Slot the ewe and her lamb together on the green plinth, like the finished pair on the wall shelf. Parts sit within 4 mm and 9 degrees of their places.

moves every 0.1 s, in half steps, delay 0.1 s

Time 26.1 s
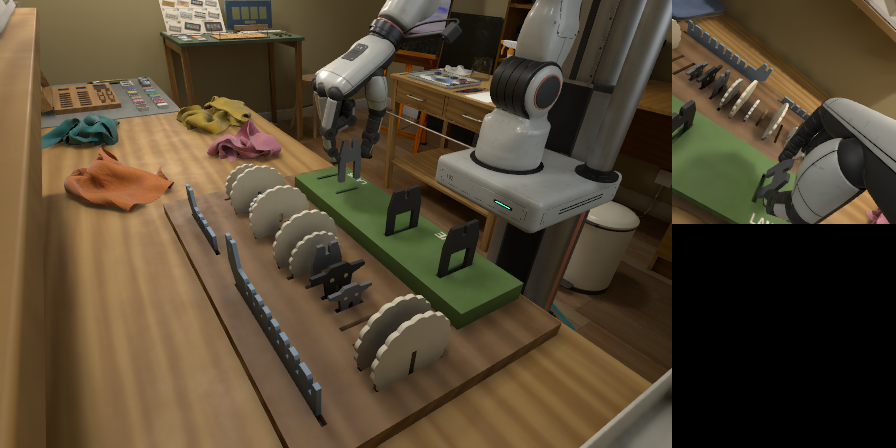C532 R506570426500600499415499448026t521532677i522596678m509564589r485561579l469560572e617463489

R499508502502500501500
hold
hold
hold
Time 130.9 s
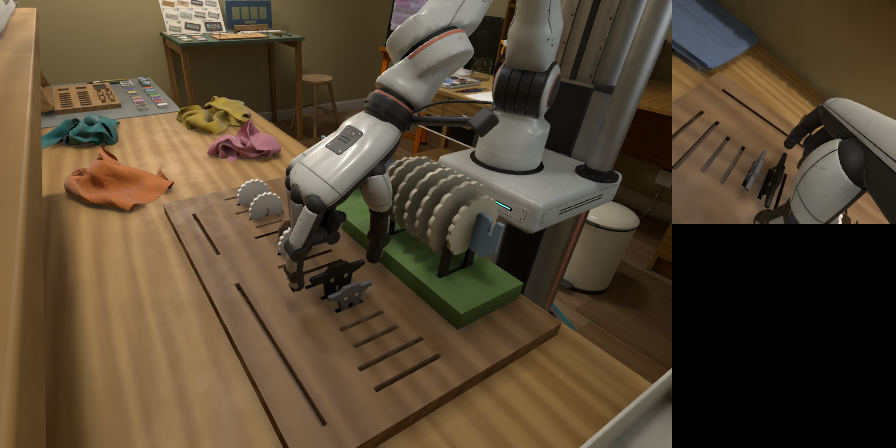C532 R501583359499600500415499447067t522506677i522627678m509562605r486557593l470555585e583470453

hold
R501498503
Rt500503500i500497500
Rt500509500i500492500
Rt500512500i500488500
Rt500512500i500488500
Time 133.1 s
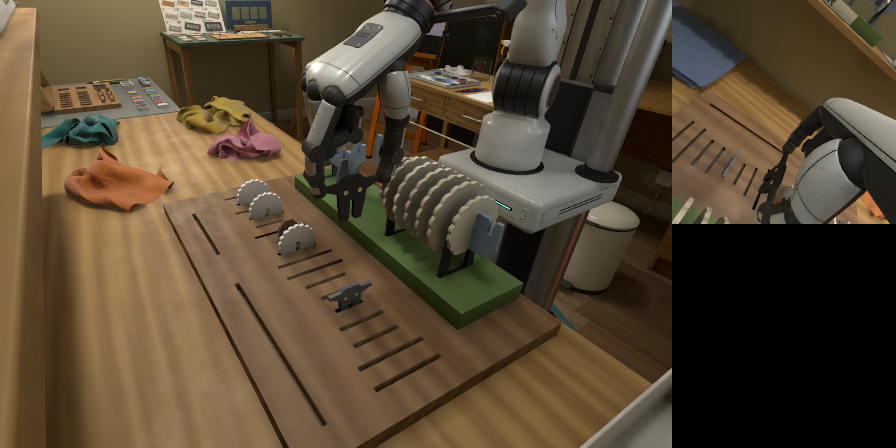C532 R505554372498600499415498447052t522516677i521616678m509562590r486559580l469559573e596463471

R525436566
R525440571
R526444572
R528452577
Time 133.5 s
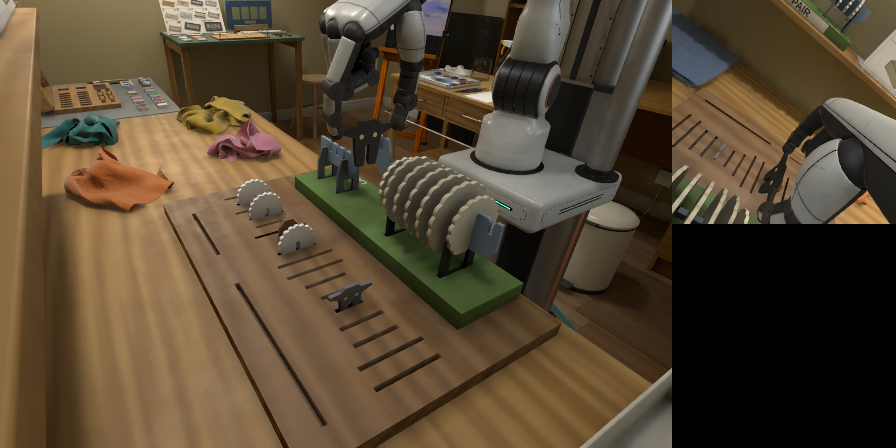C532 R511540385498600499415498447052t522516677i521616678m509563589r486560580l469560572e606462484

R530464578
R525486571
R520508557
R510522534
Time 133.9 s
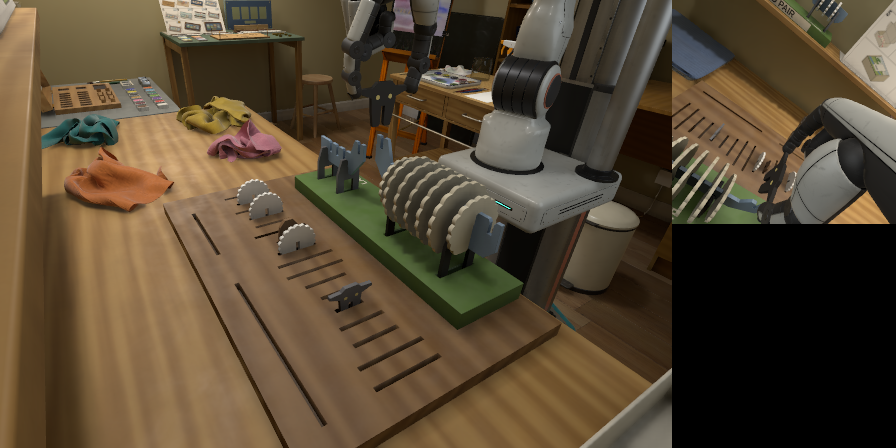C532 R517532401498600499415498447052t522516677i521616678m509563589r486560580l469560572e618463495

R504524513
R500516504
hold
hold
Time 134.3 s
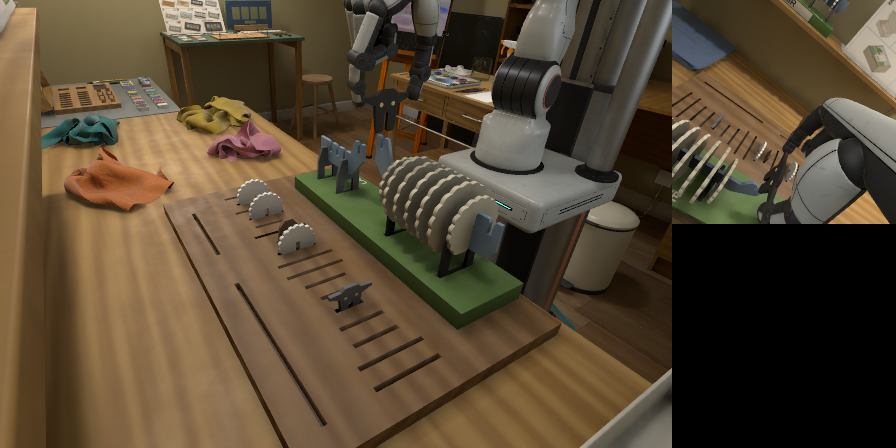C532 R518537405499600500415499447052t522516677i521616678m509563589r486560580l469560572e621464497

hold
hold
hold
R500500500
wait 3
R501506503
R504512502
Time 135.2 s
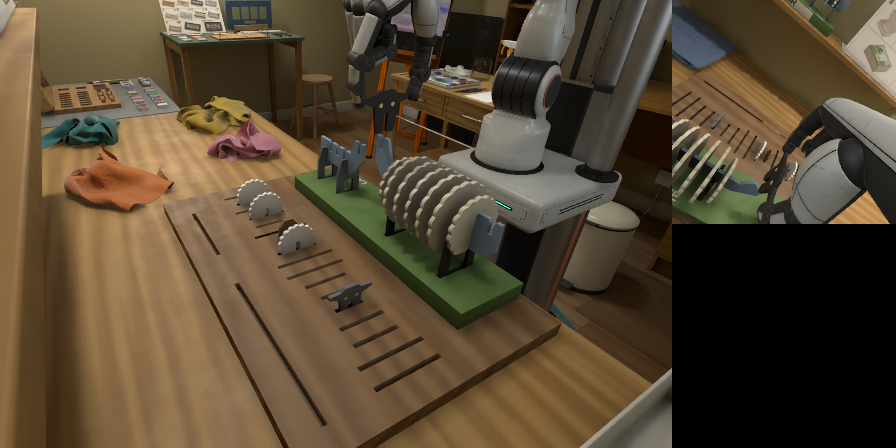C532 R518537405499600500415499447052t522516677i521616678m509563589r486560580l469560572e620464497

R504518502501498498500
R501524503
R499532502t499520498i502480498m500501500r500501499
R499536502
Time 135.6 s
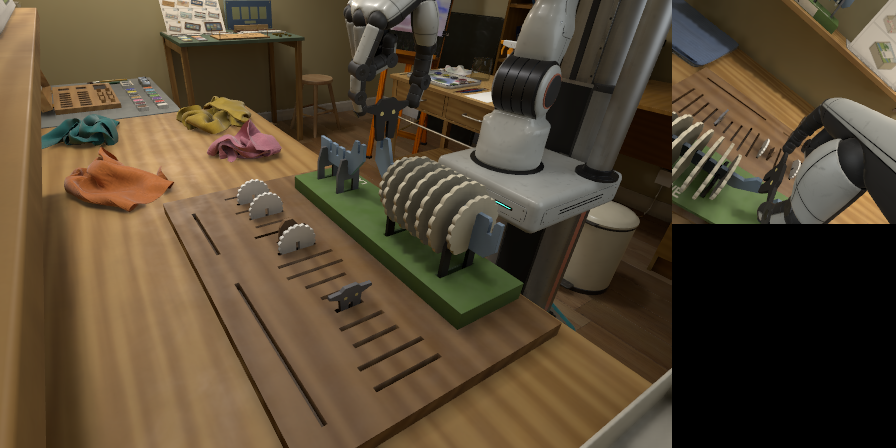C532 R519541405500600501415500447052t522516677i521616678m509563589r486560580l469560572e620464497

R500536500
R499534502
R499526502
R501520503t502520498
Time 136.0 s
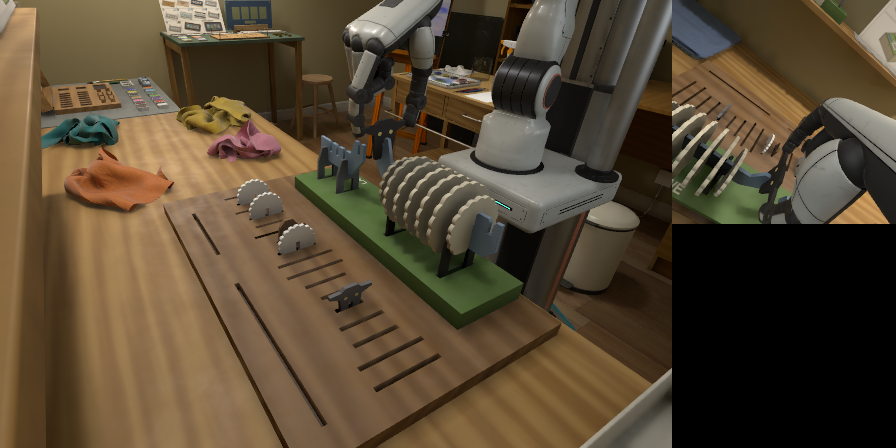C532 R519549405500600501415500447053t520516677i521616678m509564589r486561579l469560572e619464495

hold
R502502501
hold
R499500502
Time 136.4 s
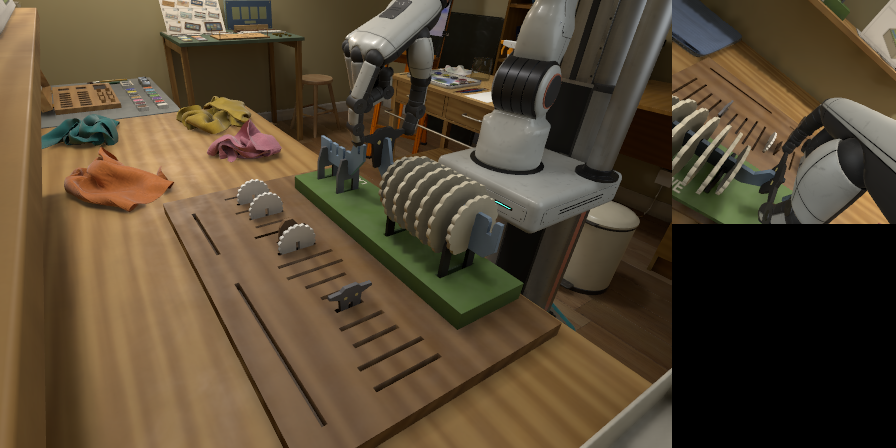C532 R519551405500600501415500447053t520516677i521616678m509564589r486561579l469560572e618463495

Rt501515499i501485499
Rt500505500i500495500
Rt500499500i500501500
Rt500499500i500501500
Rt500498500i500502500
Rt500498500i500502500
Rt500495500i500505500m500499502r500499502l500499502
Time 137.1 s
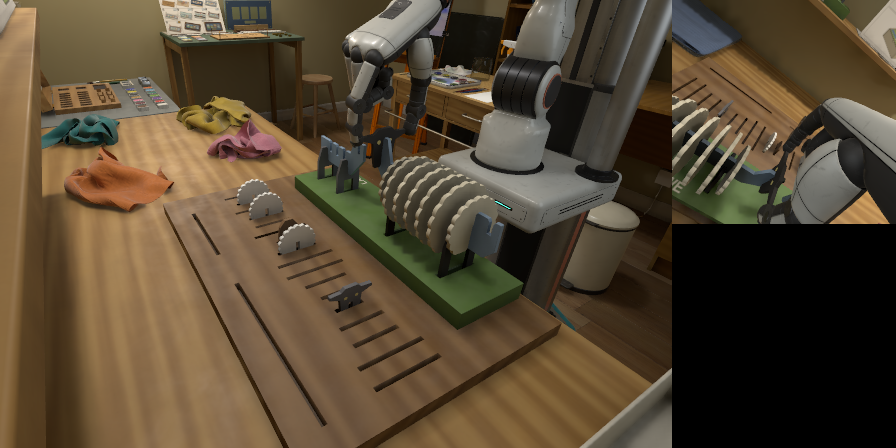C532 R519551405500600501415500447057t520513677i521619678m509564589r486561579l469560572e618463495

Rt500492500i500508500m500499508l500500504
Rt501494500m500497511r500497509l500498505
Rm500498510r500498506l501497508
R500498500m500500508
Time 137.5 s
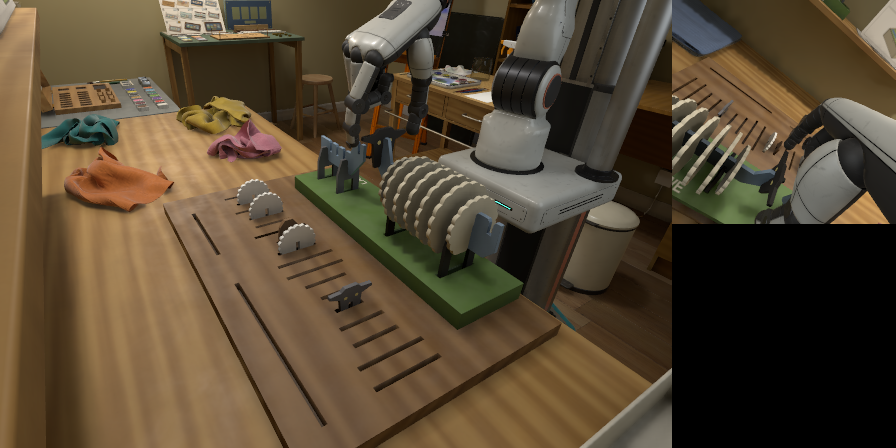C532 R519551406500600501415500447066t521506677i521627678m509561598r486558585l469558577e618463495

R500488500m500501505r500500503l500500504
R501474498l501500502
R497460485m500500502r500500503l501500502
R489454463r500500503l501499503
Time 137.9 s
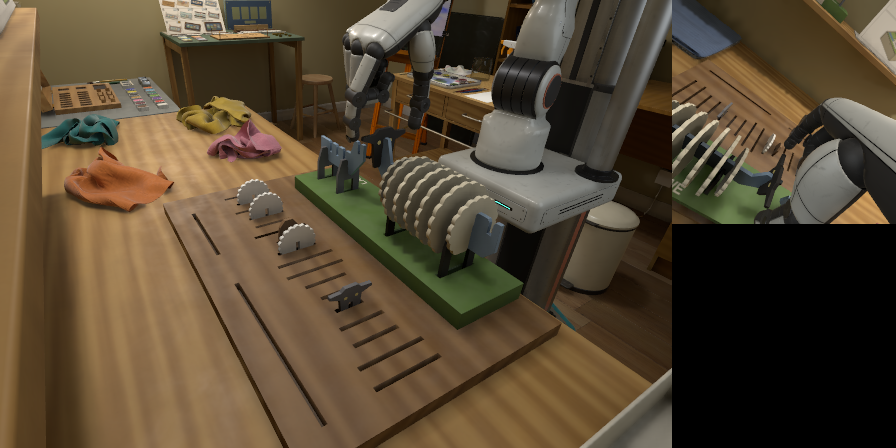C532 R519548405500600500415500447067t521506677i521627678m509562604r486558589l469556582e619464495

R482470435500500500500r500500503
R476490410r500500503
R475510400
R474522401
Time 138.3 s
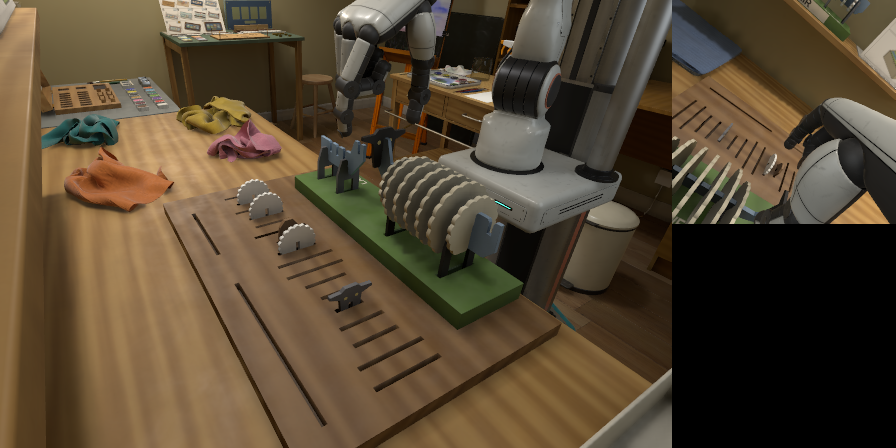C532 R514543389500600501415500447067t521506677i521627678m509562605r486558593l470556585e610462488

R475532404
R476540407496502503500
R476550414
R479562422
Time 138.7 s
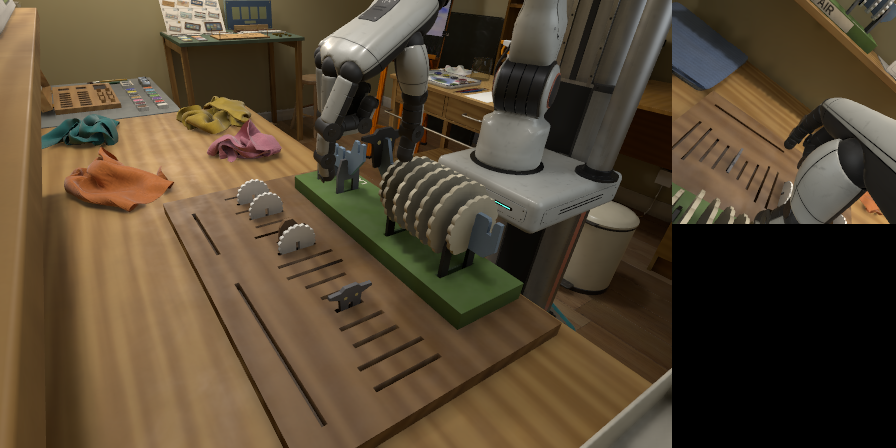C532 R509551368500600501415501448067t521506677i521627678m509562605r486558593l470556585e597463472

R483576436
R487586451
R489594468
R494594481
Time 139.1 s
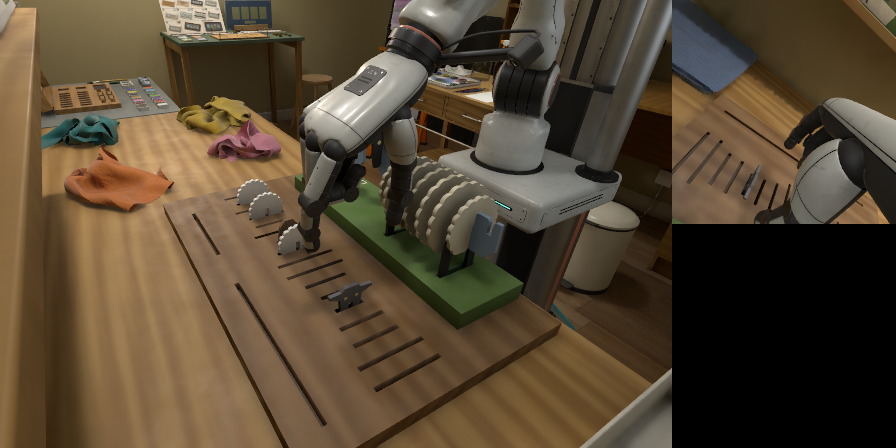C532 R505568355500600501415500448067t521506677i521627678m509562605r486558593l470556585e588468457

R499584493
R500566500
R501542503
R501524503
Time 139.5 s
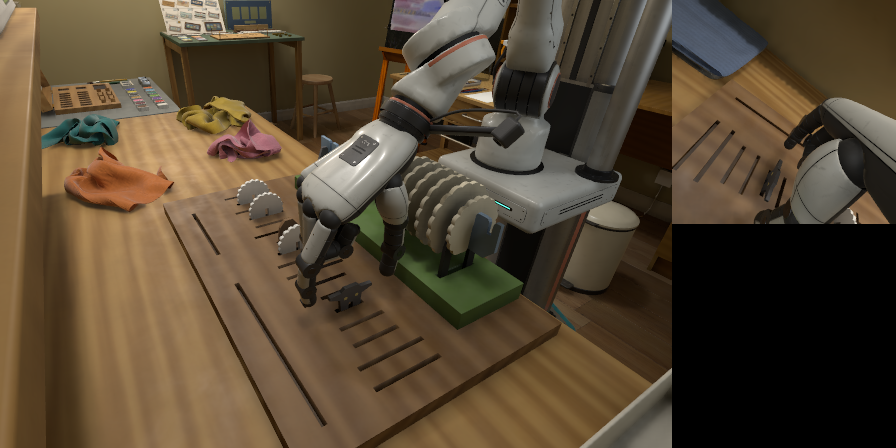C532 R505585353499600501415500448067t521506677i521627678m509562605r486558593l470556585e583472450

R501510503
hold
R500498504
hold
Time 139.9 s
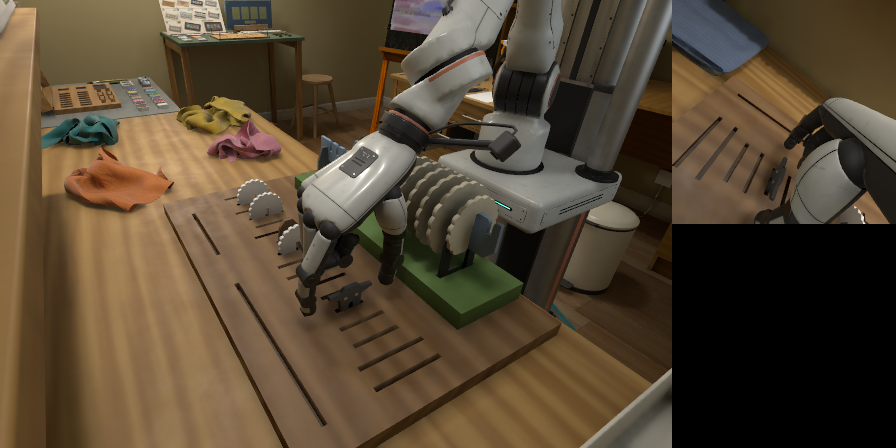C532 R505587352499600500415499448067t521506677i521627678m509562605r486558593l470556585e582472449

hold
hold
R501496503
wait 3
Rt500506500i500494500
Rt500511500i500489500
Rt500512500i500488500
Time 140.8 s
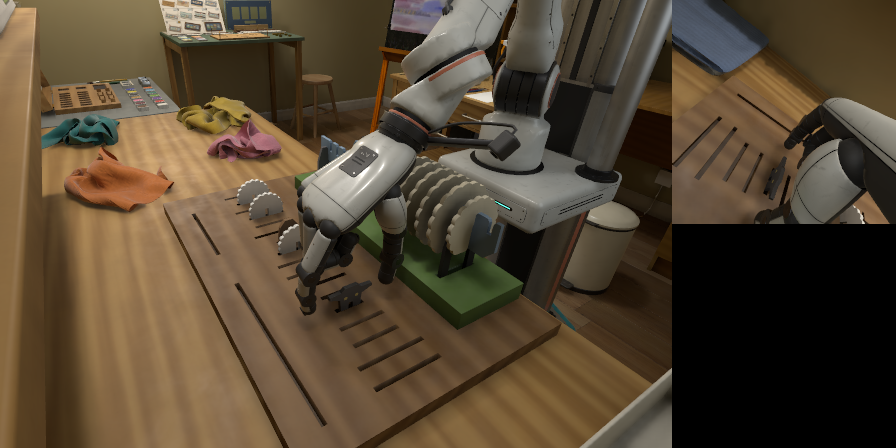C532 R505587353499600500415499448066t521507677i521626678m509562605r486558593l470556585e582472449

Rt500511500i500488500
Rt500510500i500488500
Rt500509500i500488500
Rt500509500i500488500
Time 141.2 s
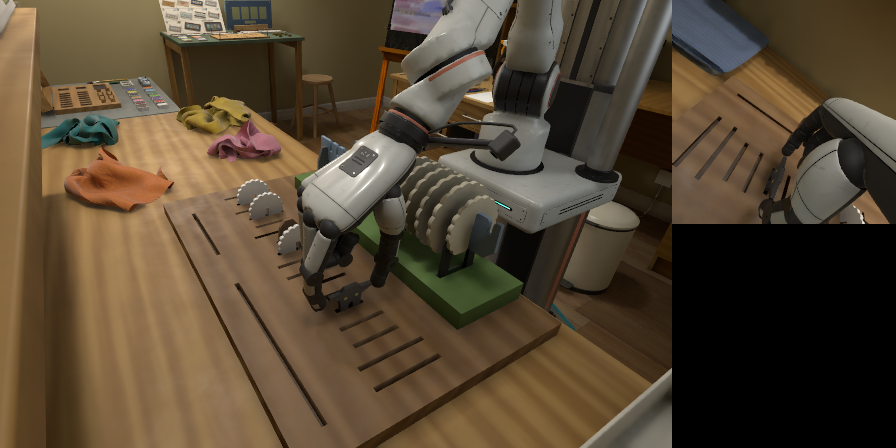C532 R505587353499600500415499448044t522521677i521610678m509562605r486558593l470556585e582472449

Rt500501500i501497500
Rt501508499i502491499m500500496r500500497l501500497
Rt501516498i502484497m500499495r500500496l501500496
R501492503t501518497i502483496r500500496
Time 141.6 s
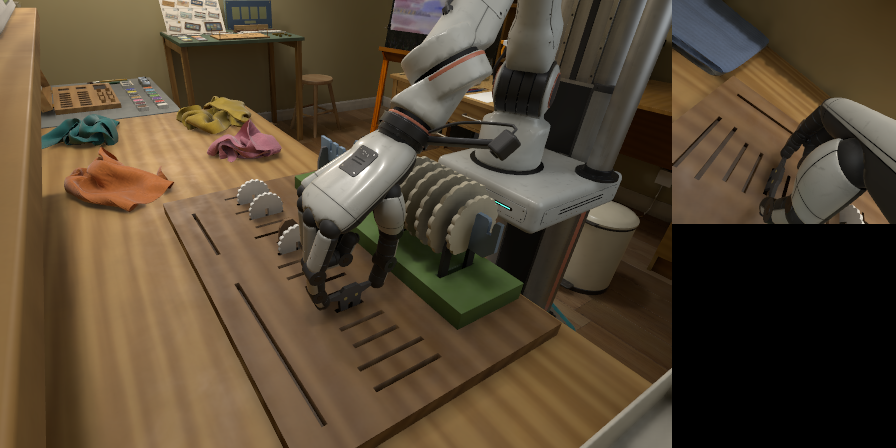C532 R505587353499600500415499448040t522522677i522606678m509562605r486558593l470556585e582472449

R501482503t501521497i502479496m500500495r500500496l501501496
R501464503m500500495r500500496l501501496
R502444505r500501496
R502428514m500500496r500501496l500501497
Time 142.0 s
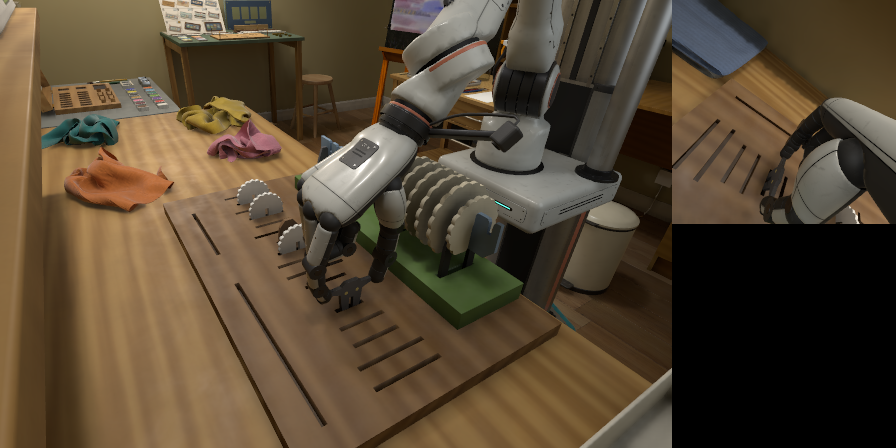C532 R505583353499600500415499448039t522523677i522605678m509561598r486557587l470557579e583471450

R502418528m500500496r499501496l500501497
R503416542
R503420555t502521496m500501496r499501496l500501497
R503426564
